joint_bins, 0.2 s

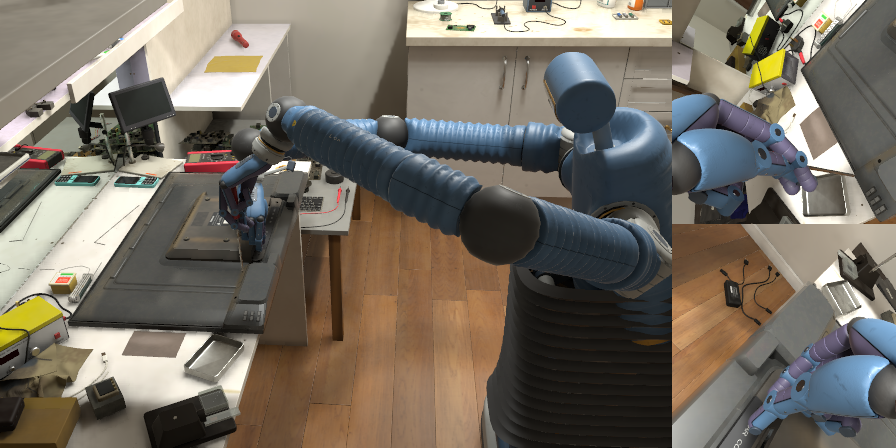R joints 106 15 -72 68 104 -81 -44, 886 71 62, 1 -7 -100, -11 99 -7, 4, tips 17 28 144, 15 59 142, 6 35 82, -9 31 70. L joints 150 41 -117 93 85 -77 56, 852 287 247, -4 15 -99, -98 -18 1, 0, tips 17 -51 142, 24 -37 140, 6 -46 142, -9 -36 58. Torso joints 118. Camera 533 1428 952, 10 -85 -52, -99 -10 -3

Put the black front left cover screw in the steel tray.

128 128 128 128 128 128 128 0 129 136 127 129 124 128 128 128 128 128 128 128 128 128 128 128 128 128 128 0 128 128 128 128 128 128 128 128 128 128 128 128 128
